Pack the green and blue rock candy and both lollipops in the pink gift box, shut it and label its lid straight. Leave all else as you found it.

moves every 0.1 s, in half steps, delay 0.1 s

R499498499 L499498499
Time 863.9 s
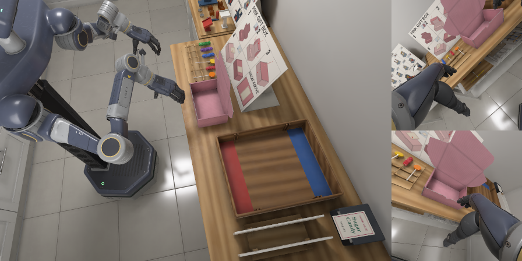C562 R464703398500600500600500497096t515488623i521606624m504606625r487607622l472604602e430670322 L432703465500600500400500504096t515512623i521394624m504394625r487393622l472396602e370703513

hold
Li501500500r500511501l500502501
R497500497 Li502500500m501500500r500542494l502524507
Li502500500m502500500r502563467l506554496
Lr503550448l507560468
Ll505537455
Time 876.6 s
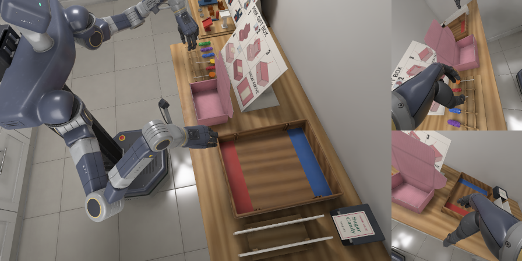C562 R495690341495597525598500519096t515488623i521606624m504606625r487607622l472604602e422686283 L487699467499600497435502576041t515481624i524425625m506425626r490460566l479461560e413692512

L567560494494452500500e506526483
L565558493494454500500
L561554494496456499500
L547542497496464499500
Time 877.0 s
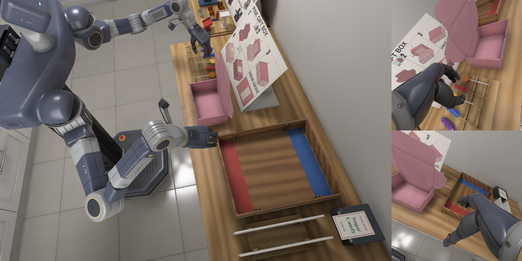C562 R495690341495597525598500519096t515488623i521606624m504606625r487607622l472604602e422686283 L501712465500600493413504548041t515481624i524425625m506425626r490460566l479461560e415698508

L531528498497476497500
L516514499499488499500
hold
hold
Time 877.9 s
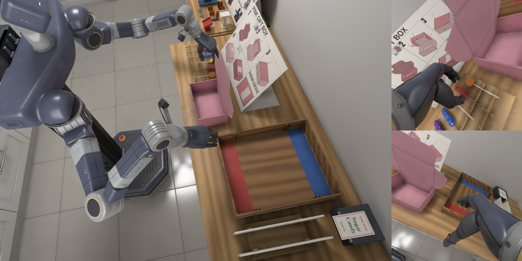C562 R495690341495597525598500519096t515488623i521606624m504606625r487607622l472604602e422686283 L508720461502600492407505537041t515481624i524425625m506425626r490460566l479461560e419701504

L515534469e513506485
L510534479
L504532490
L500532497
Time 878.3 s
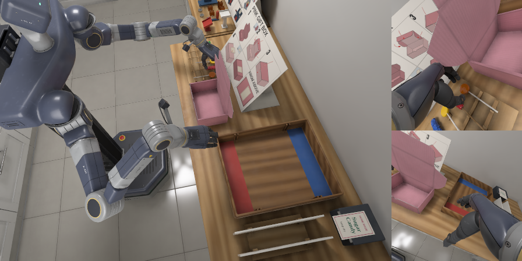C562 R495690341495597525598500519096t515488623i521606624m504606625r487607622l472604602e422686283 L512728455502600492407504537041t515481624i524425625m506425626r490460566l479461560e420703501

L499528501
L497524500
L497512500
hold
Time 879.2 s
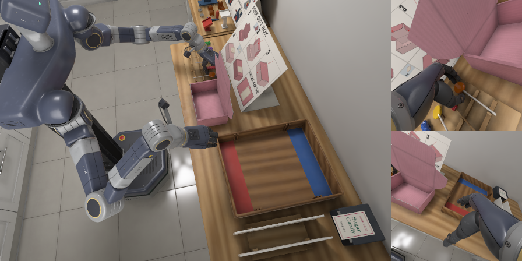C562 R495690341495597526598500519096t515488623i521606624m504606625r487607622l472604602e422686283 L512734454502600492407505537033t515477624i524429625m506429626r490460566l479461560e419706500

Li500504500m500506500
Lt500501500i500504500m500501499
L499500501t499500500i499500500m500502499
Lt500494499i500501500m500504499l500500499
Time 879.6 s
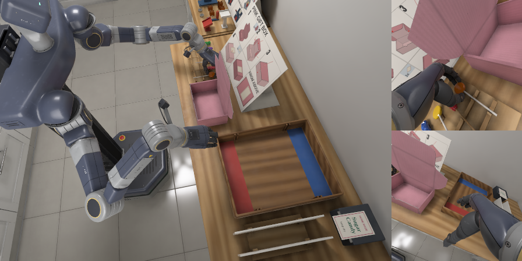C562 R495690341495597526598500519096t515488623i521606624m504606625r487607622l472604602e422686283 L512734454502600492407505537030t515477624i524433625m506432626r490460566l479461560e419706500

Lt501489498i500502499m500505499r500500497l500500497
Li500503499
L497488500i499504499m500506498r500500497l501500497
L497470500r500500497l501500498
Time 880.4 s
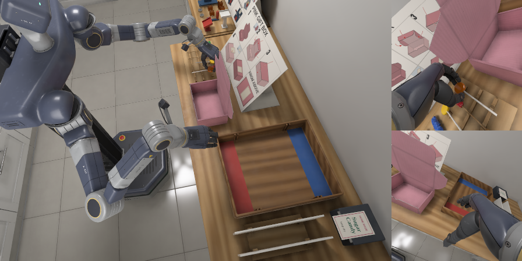C562 R495690341495597526598500519096t515488623i521606624m504606625r487607622l472604602e422686283 L509723458502600492407505537028t515476624i523433625m506433626r490460559l479461554e418702503

L483478519r500499498l500499498
L491490508
hold
Lr499499499l500499499
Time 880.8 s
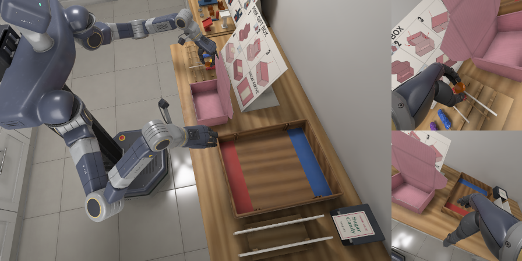C562 R495690341495597525598500519096t515488623i521606624m504606625r487607622l472604602e422686283 L507721460502600492407505537028t515476624i523433625m506433626r490459557l479460552e417701505

hold
L486494503500492500500
L467482504501480501500r500498499
L449472502503468503500
L439464495503458503500
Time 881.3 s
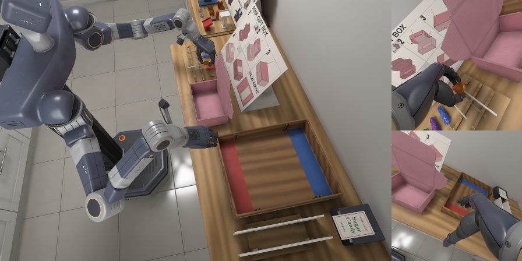C562 R495690341495597525598500519096t515488623i521606624m504606625r487607622l472604602e422686283 L502718461502600492404504527028t515476624i523433625m506433626r490458556l478459551e414702506

L447468476503450503500
L468476453503448503500
L493486429503450503500e573472463
L509492411503450503500e594464439
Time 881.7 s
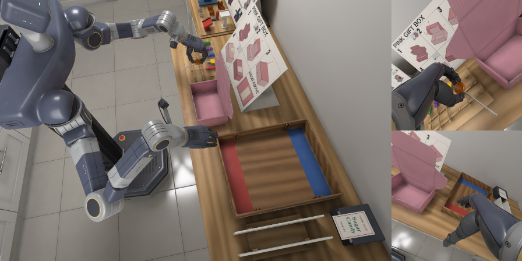C562 R495690341495597525598500519096t515488623i521606624m504606625r487607622l472604602e422686283 L493712454503600495401502490028t515476624i523433625m506433626r490457556l478459551e422699503

L517496403503450503500e601466414
L519496398503450503500e595468397
L519498398503452503500
L520500400504452501500
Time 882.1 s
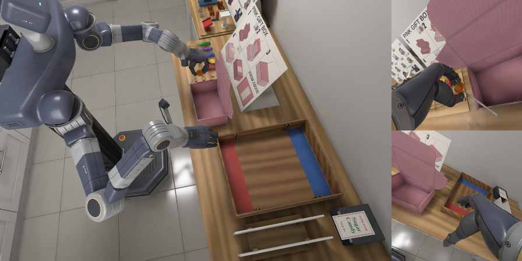C562 R495690341495597525598500519096t515488623i521606624m504606625r487607622l472604602e422686283 L497711432501600498412500453028t515476624i523433625m506433626r490457556l478459551e442692481

L517516414503458500500
L512542438501468501500
L506562466500480500500e502516456
L503574489e492526486
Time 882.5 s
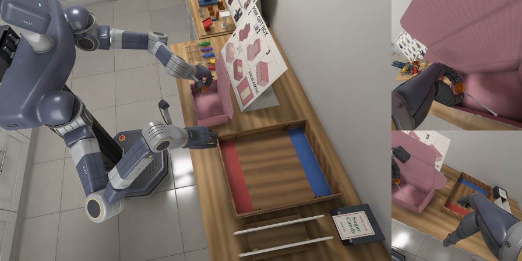C562 R495690341495597526598500519096t515488623i521606624m504606625r487607622l472604602e422686283 L501718415500600501429501430028t515476624i523433625m506433626r490457556l478459551e448692462

L500570500
L500558503
L499546501
L499536501500500500500
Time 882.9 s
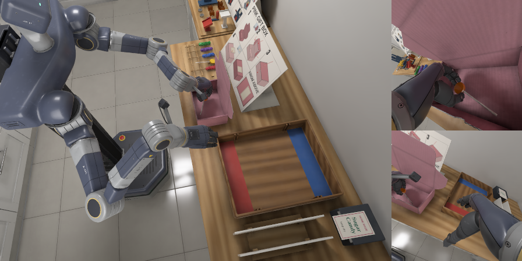C562 R495690341495597525598500519096t515488623i521606624m504606625r487607622l472604602e422686283 L502732415501600501430501429028t515476624i523433625m506433626r490457556l478459551e445698462

L499524501
hold
hold
hold
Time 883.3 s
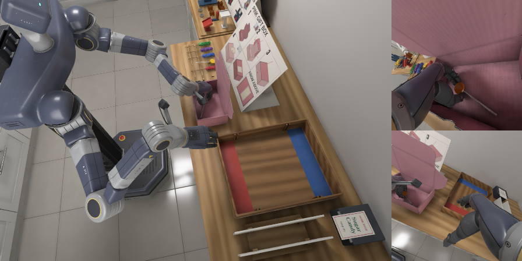C562 R495690341495597526598500519096t515488623i521606624m504606625r487607622l472604602e422686283 L502737415500600501430501429028t515476624i523433625m506433626r490457556l478459551e444700462

hold
hold
L497498503
hold
hold
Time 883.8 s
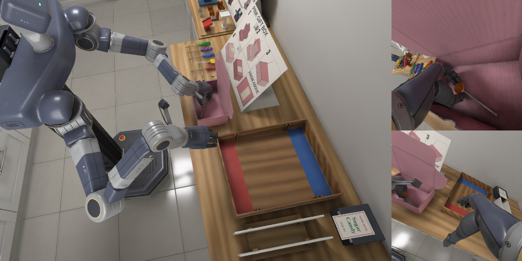C562 R495690341495597526598500519096t515488623i521606624m504606625r487607622l472604602e422686283 L502737415500600501430501429028t515476624i523433625m506433626r490457556l478459551e444700462

hold
Lt500495499i500502500m500503499
Lt499500500i500501500m500501500
Lt500502500i500499500m500498500
Lt500503500i500497500m500497500
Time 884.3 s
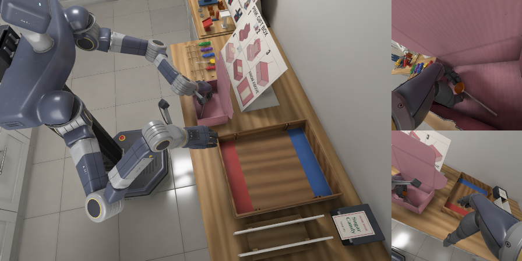C562 R495690341495597526598500519096t515488623i521606624m504606625r487607622l472604602e422686283 L502737415500600501430501429030t515477624i524432625m506433626r490457556l478459551e444700462

Lt500503500i500495500m500496500
Lt500504500i500495500m500493500r500501502l500501501
Li500496500r500502504l501503503
Lm500497499r500501503l501502505
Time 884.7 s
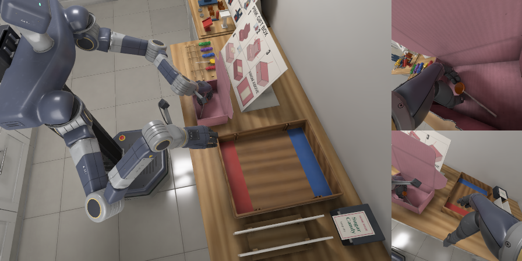C562 R495690341495597526598500519096t515488623i521606624m504606625r487607622l472604602e422686283 L502737415500600501430501429039t515481624i524427625m506426626r490458557l478459552e444700462

Lr500501506l500501503
Ll500500502
L499484501r500501505l500500502
L499460501r500500502
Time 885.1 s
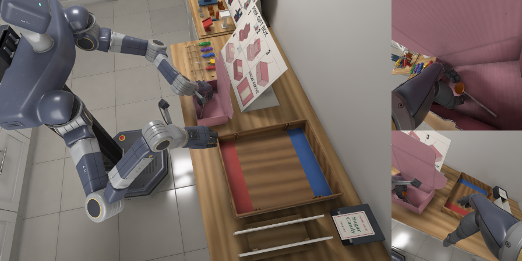C562 R495690341495597526598500519096t515488623i521606624m504606625r487607622l472604602e422686283 L502736415500600501430501429042t515482624i524426625m506425625r490459564l478461556e444699462

L497438500r500500502l501500502e516468499
L496420501e520458498
L494416511500506500500t500495500i500505500m500508500l500500502e517460509
L491420525499516501500m500510500
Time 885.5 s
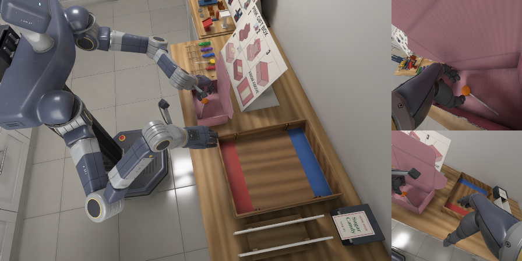C562 R495690341495597526598500519096t515488623i521606624m504606625r487607622l472604602e422686283 L502722415501600501429501430042t515482624i524426625m506425625r490460566l479461558e447692463

L488438545497530503500t500495500i500505500m500505500
L483468563496544501500t500496500i500505500m500503500
L479488576496550501500t500496500i500504500
L477496577496552501500t500496500i500503500e443520602
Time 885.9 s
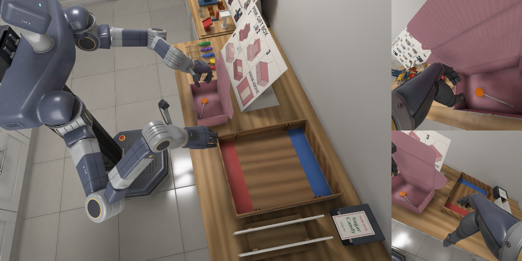C562 R495690341495597526598500519096t515488623i521606624m504606625r487607622l472604602e422686283 L499711426499600498413499451028t515476624i524433625m506433625r490460566l478461559e442692480

L479498576496554501500t500496499m500502499
L479498576496554501500t500498500m500501500
L479500576496554501500t500496499i500502499m500502499r500500499
L480500575497554503500t500501500i500501500m500499501r500501500
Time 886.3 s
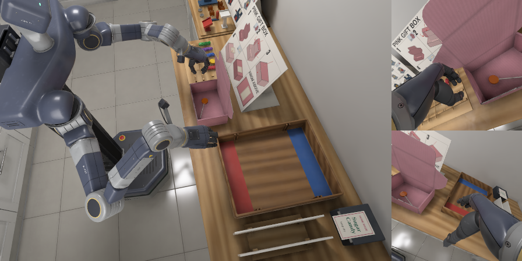C562 R495690341495597526598500519096t515488623i521606624m504606625r487607622l472604602e422686283 L495711442497600496401497490022t515472624i524435625m506435625r490460566l478461559e426698499

L485498573497552503500t500501500i500499500r500501500e438510548
L489500569496552501500m500499501r500500501e448504539
L497502564496554501500i500499500r500499500
L507504557496554501500
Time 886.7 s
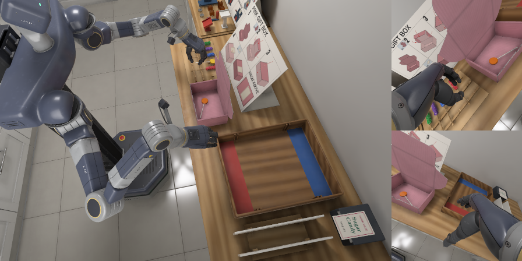C562 R495690341495597526598500519096t515488623i521606624m504606625r487607622l472604602e422686283 L492711458494600494405496530023t515472624i524434625m506434626r490460566l478461559e415699508

L517506550496554501500
L526508544496554501500
L533508537497554500500
L540510533497554500500
